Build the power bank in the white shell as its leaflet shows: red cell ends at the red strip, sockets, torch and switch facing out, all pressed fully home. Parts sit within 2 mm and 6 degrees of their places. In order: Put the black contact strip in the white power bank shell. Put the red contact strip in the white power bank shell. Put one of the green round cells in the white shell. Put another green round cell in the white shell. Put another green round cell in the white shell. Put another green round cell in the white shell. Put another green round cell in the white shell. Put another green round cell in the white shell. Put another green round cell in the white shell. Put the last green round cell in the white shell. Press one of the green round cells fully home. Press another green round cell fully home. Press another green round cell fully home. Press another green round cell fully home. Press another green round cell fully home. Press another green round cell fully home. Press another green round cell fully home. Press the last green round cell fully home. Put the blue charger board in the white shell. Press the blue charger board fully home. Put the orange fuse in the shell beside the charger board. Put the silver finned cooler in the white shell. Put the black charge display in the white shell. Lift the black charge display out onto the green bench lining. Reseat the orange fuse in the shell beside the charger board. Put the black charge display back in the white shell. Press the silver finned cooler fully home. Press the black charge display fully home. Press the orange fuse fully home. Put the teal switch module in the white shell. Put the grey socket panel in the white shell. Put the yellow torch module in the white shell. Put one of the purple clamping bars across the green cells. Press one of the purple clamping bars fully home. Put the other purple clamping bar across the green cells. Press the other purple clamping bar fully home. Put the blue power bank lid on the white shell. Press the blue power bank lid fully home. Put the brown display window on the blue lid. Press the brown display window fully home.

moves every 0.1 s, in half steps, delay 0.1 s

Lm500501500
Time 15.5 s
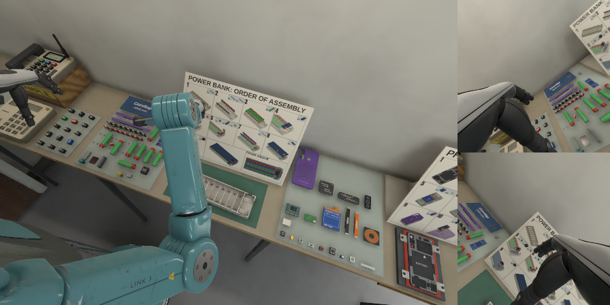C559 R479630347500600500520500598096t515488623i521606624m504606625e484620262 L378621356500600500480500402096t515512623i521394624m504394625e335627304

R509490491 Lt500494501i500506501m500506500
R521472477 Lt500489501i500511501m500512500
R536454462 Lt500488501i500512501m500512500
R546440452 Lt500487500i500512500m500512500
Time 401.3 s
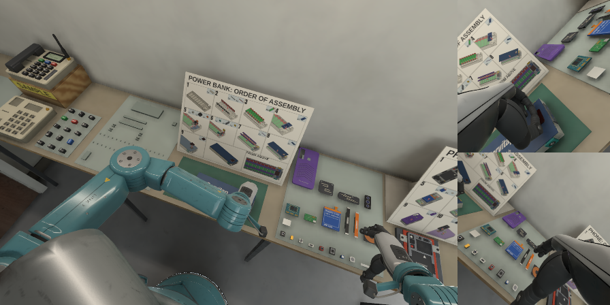C559 R593654270500600500533500594096t515488623i521606624m504606625e587653193 L521683312500600500461500408000t518461606i520448608m506457574e443633316

Lm500500497
Lm500500497
Lm500500497
Lm500500497
hold
L500502500
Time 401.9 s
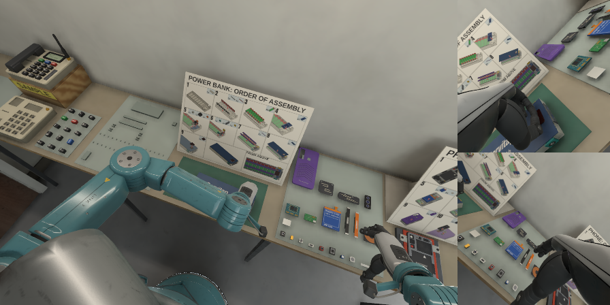C559 R593654270500600500533500594096t515488623i521606624m504606625e587653193 L521683312500600500461500408000t518460606i519449608m506456569e443633316

L500504500
L500508500
L500510500t500498499i500501499
L500512500
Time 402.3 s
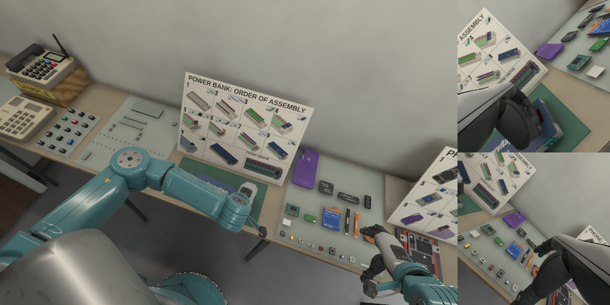C559 R593654269500600500533500594096t515488623i521606624m504606625e587653193 L521684312500600500461500408000t517460606i519449607m506456569e443633316

L499516498t501492496i501507496
L497522499t503485491i503514491m500500499
L498524501t503481488i503517488m500500497
L498526501t503482489i501515489
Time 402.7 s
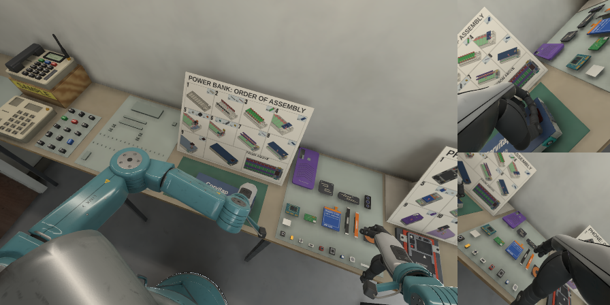C559 R593654269500600500533500594096t515488623i521606624m504606625e587653192 L522685312501600501461501408000t517460604i520450606m506456567e443634315

L496528502i503516489m500500497
Lm500499497
hold
hold
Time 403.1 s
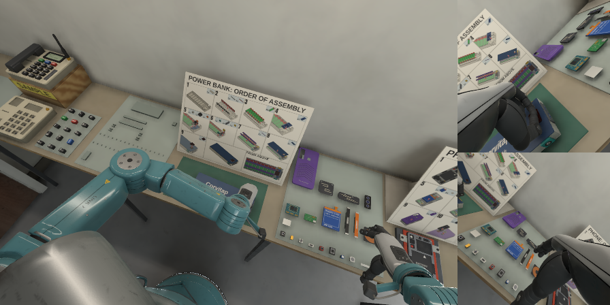C559 R593654269500600500533500594096t515488623i521606624m504606625e587653192 L522685311502600501461502408000t516460604i520450606m506456564e443634315

L496516505m500499499
L496504505
L495492503
L494482501i503515489
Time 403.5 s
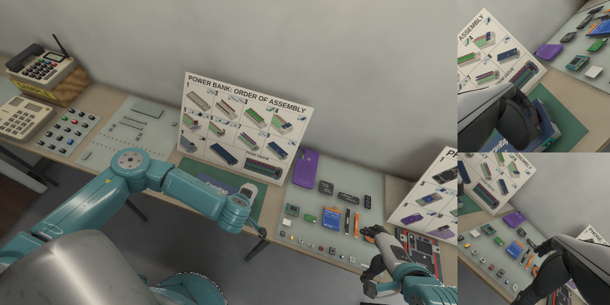C559 R594654270500600500533500594096t515488623i521606624m504606625e587653193 L521684312500600500461500408000t516459606i520450607m506455563e443634316

L494472497t503490494i502506494m500500502
L492466490t501506501i498489500m500501507e500478504
L490460485t500518502i498481501e498474505
L486456483t499520502i497478501
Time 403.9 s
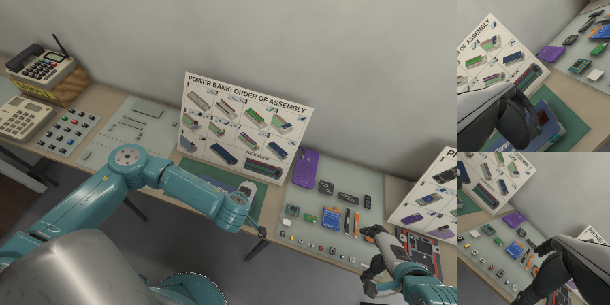C559 R593654270500600500533500594096t515488623i521606624m504606625e587653193 L519677310500600500461500408001t517464606i518441607m507456568e442630317

L483458482t500515501i498484501m500500502
L487464484t500508501m500501505
L493478492t500504499
Lt500502499
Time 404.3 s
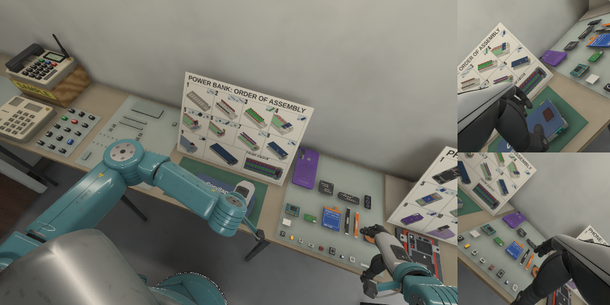C559 R593654269500600500533500594096t515488623i521606624m504606625e587653193 L517670307500600500461500408024t517480607i516426608m506457573e442627317

hold
hold
hold
hold
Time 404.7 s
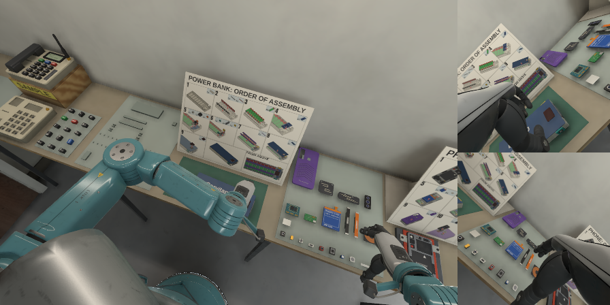C559 R593654269500600500533500594096t515488623i521606624m504606625e587653193 L517669307500600500461500408025t517481606i516426608m506457574e442627317

hold
hold
hold
hold
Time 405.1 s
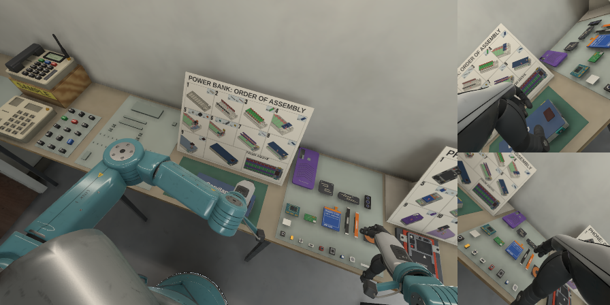C559 R593654270500600500533500594096t515488623i521606624m504606625e587653193 L517669307500600500461500408025t517481606i516426608m506457574e442627317

done
